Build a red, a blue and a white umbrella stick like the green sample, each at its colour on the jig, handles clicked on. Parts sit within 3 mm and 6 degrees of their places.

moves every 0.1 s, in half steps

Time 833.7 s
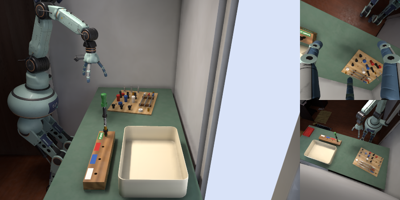C524 R415621599500600501508499600142t500418647i571541647m429541647e342530635

hold
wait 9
R500494500
R502478499e500480500
R502460499e500460500
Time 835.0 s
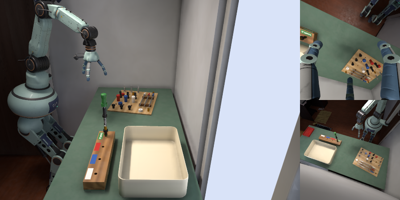C524 R415617599501600501508499600142t500418647i571541647m429541647e341529635

R504448500e500448500
R504452500500500500500e500450500
R502456499e499450498
R500462500e501452497
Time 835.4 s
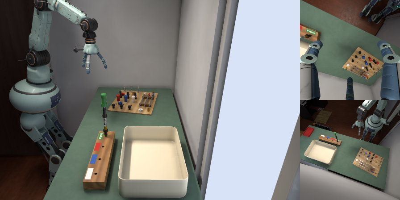C524 R416606599501600501508499600142t500418647i571541647m429541647e341518635

R500468500e503452496
R498484501e506456494
R496500500501500502500
hold
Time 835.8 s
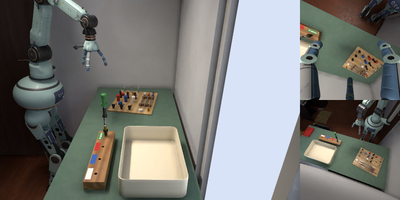C524 R416603599501600501508499600142t500418647i571541647m429541647e342509634

hold
hold
hold
B502499501
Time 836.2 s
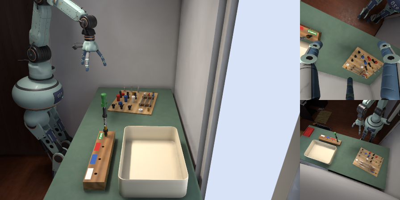C524 R415603599500600501508499600142t500418647i571541647m429541647e342510634

B511496504
B524492508
B537487512
B547483516
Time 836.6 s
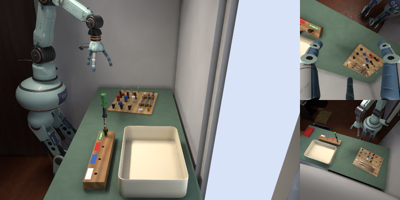C524 R425603597501600501506499600142t500418647i571541647m429541647e351510631

B554481519
B555481519
B553481518
B547483516
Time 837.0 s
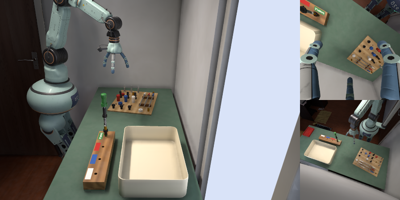C524 R451603593500600501501499600142t500418647i571541647m429541647e375510622

B539486514
B526491510
B512496505
hold
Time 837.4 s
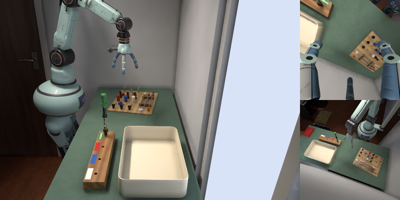C524 R466604591500600501497499600142t500418647i571541647m429541647e388510618

hold
hold
hold
hold
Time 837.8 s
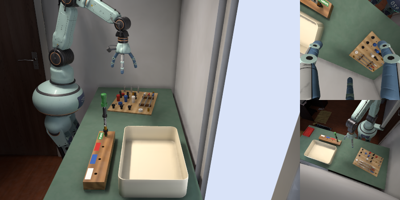C524 R464603591500600501497499600142t500418647i571541647m429541647e388510619

hold
hold
R505506507500506500500t500508500i493496500m507496500
R510512515501514502500t500512500i490494500m510494500
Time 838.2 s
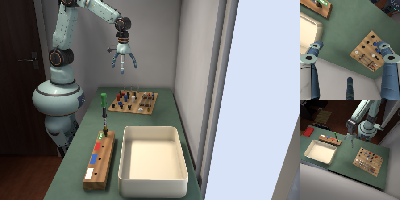C524 R465604592500600501499499600142t500420647i569540647m431540647e388510619

R516520524499520503500t500511500i490494500m510494500
R523526530499528503500t500509499i491495499m509495499
R525532535501532504500t500506500i491495500m509495500
R528534538501536504500t500505500i490495500m510495500
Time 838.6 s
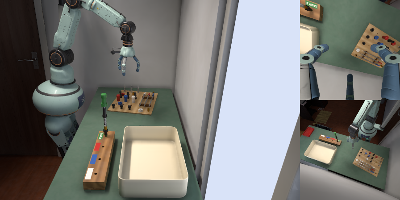C524 R469609598497600501519499598115t500434647i556532647m444532647e394512619

R529534540500538504500t500505500i490494500m510494500
R529534540500536504500t500507500i490494500m510494500
R529536540499536503500t500508500i490494500m510494500
R528534538497538503500t500508500i490494499m510494499
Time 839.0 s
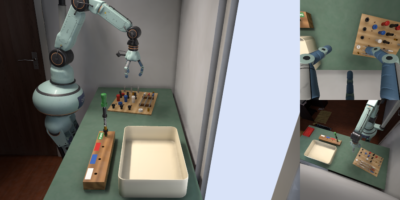C524 R476618608494600501549502587089t500442647i543525647m457525647e402516620

R524530533498538505500t500508500i490494495m510494495
R520524529499538503500t500508500i490494491m510494491
R516520524499536503500t500509500i489493487m511493487
R513518521497536503500t500511495i490494490m510494490
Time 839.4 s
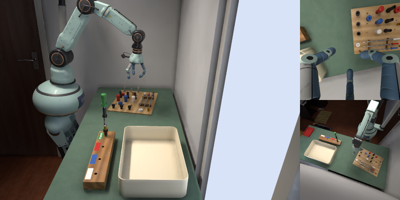C524 R480623614491600502572506569061t500453647i529517636m471517636e409519621

R514516518497538503500t500512492i490495494m510495494
R511516517497538503500t500512489i492496498m508496498
R510514515496538501500t500513490i495497500m505497500
R510512513496536501500t500510493i497498500m503498500
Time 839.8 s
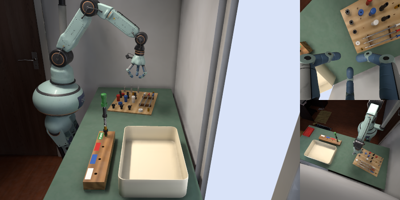C524 R483627618489599501589509545037t500469634i521512633m479512633e413522622

R510512513497536503500t500507497
R510512513497538503500t500505499
R510512513497538503500t500505500
R507510512494536502500t500495501i497498498m503498498
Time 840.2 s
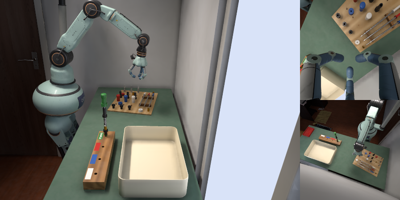C524 R485629621486599502598513518031t500476633i520511633m480511633e417525623

R506510510494536502500t500502500i499500500m501500500
R507510512495538504500
R509510511495538504500
R509512511494536502500
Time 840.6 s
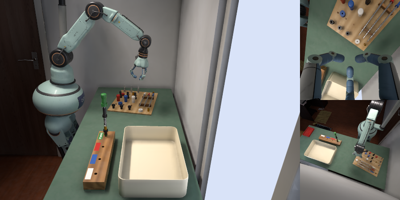C524 R486631623484599502598516492029t500477633i519511632m481511632e420527624

R507512512494536502500
R507510512494536502500
R510512513494538502500
R510514513494536502500
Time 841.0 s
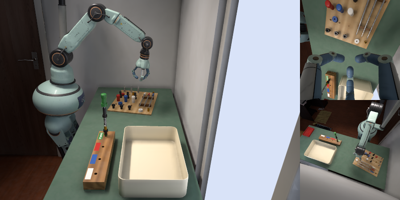C524 R488634627483598502590517461029t500477633i519511632m481511632e423529625

R510512513494536502500
R509512516494536502500
R509514516494536502500
R510516515493538503500
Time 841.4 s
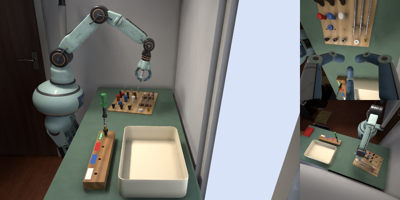C524 R490637630481598503576516437029t500477633i519511632m481511632e426532627

R511516517493538503500
R512518519494536500500
R513518521494536500500
R513520521494536500500
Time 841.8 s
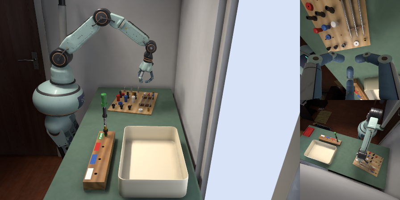C524 R492641634480598503554513417029t500477633i519511632m481511632e429536628

R513520521494536500500
R513522523492536501500
R514524524492538501500
R517522526494538500500
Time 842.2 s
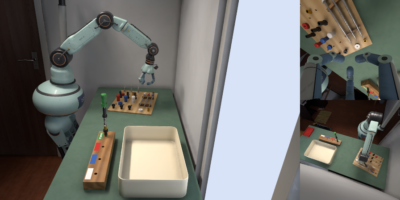C524 R496646639480598503528508404029t500477633i519511632m481511632e433540631

R514522524494536500500
R514524524494536500500
R514524524493536499500
R516524524491536499500
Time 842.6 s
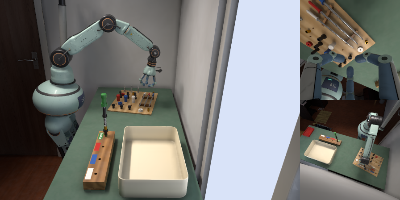C524 R499651645480598503500503400029t500477633i519511632m481511632e436545634

R515524526492538501500
R516526528494538500500
R518528529494536500500
R519530531494536500500
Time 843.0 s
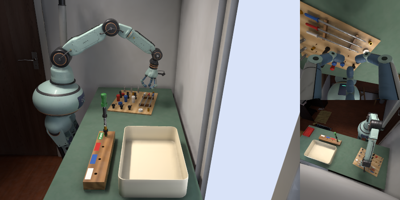C524 R503657651480598503472497404029t500477633i519511632m481511632e440552637

R521532535493536499500
R522536539493536499500
R523538540494534500500
R523538540494530500500
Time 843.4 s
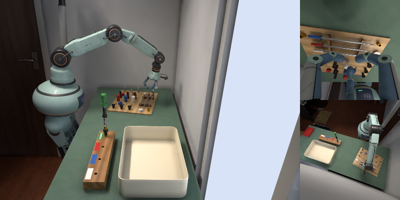C524 R507665660480598503448492415029t500477633i519511632m481511632e444561641

R519534536496524500500
R514526529497516499500
R509514516
R502506506500502500500
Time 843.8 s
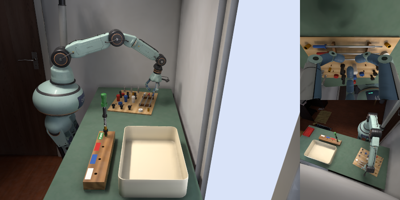C524 R510670665480598503440490421029t500477633i519511632m481511632e447569645

R500500500
hold
R499502498
R500514500
R500530500
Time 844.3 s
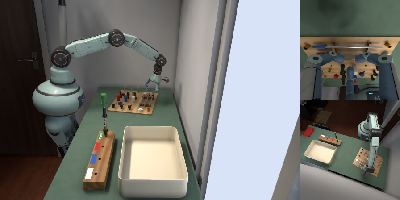C524 R510670665480598503439490421029t500477633i519511632m481511632e447570645

R500546500
R499556498
R497558499
R498554501
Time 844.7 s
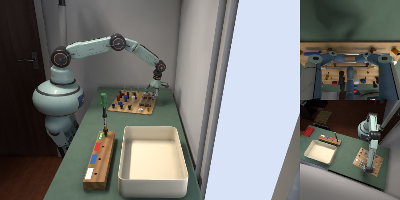C524 R510682665480598503439490421029t500477633i519511632m481511632e449577645

R498548501
R500536500501500497500
R500520500
hold
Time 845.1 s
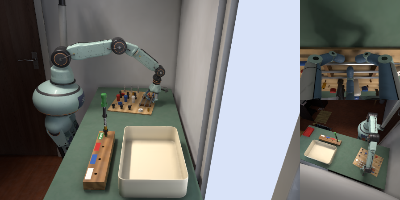C524 R509690665481598503439490421029t500477633i519511632m481511632e450582645

hold
hold
Rt500505500i496497500m504497500
hold
Ri496497500m504497500
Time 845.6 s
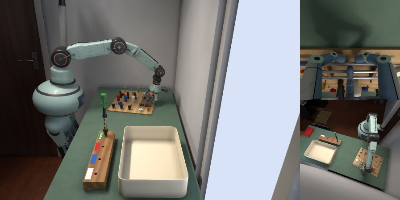C524 R509690665481598503439491421025t500479633i517510633m483510633e450582645

Rt500504500i496497500m504497500
Rt500504500i496498500m504498500
Rt500504500i496498500m504498500
Rt500504500i495498500m501500500
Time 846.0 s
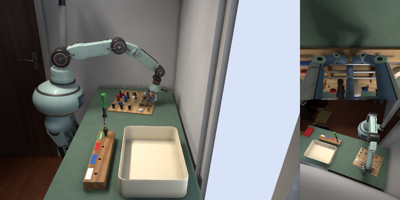C524 R509690665481598503439491421014t500485633i513507633m487507633e450582645

Rt500504500i496498500
Rt500505500i495497500
Rt500505500i495497500
Rt500505499i495497499
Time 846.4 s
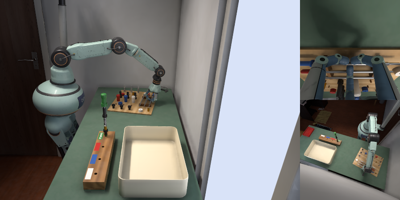C524 R509690665481598503439491421007t500490633i508504633m486508633e450582645

Rt500505499i495498499m501500499
Rt500502498i496498497m505497497
Rt500507494i490495491m512493492
Rt500511491i485492485m517490487
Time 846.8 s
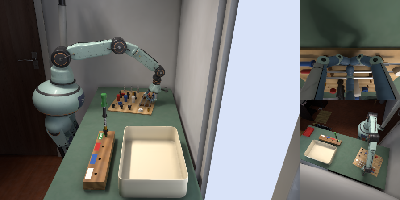C524 R509690665481598503439491421004t500492632i506503633m487508633e450582645

hold
Ri485492487
hold
hold
R502484499
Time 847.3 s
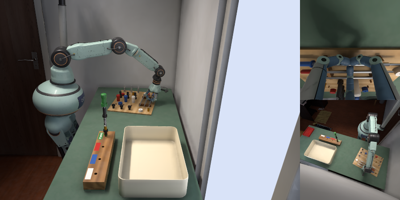C524 R509690665481598503439491421003t500493632i505503632m487508632e450582645

R501464497
R500442489500496500500
R499426477502490499500
R502420456504482500500
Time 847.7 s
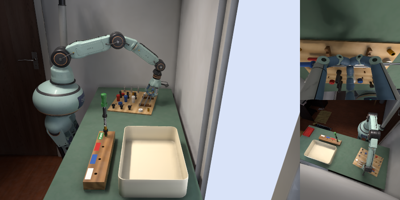C524 R510676661481598503444492418003t500493632i505502632m487508632e448573644

R502420436504474500500
R502430424506468498500t500511491i484492485m517490487
R499438416507468495500t500512491i483491484m518490486
R497446408505468491500
